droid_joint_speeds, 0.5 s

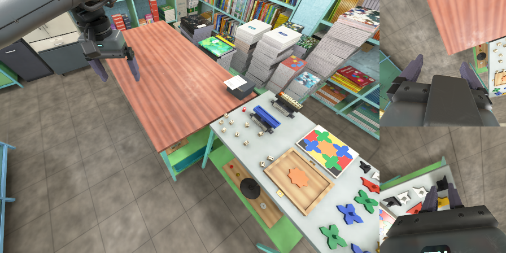R joints -42 111 -31 46 -28 57 -28, 236 -872 845, 0 0 -100, -93 -38 0, 28. L joints 134 4 -147 53 -84 64 119, 604 214 1129, 0 0 -100, 0 -100 0, 94. Torso joints 539. Base. Camera 229 -1 1418, 53 -1 -85, -2 -100 0

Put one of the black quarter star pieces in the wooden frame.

[-0.16, -0.04, 0.12, -0.01, 0.08, -0.04, 0.06, 0.70, 0.00, 0.00, 0.00, 0.00, 0.00, 0.00, 0.00, 0.00, 0.000, 0.000, 0.000, 0.000]
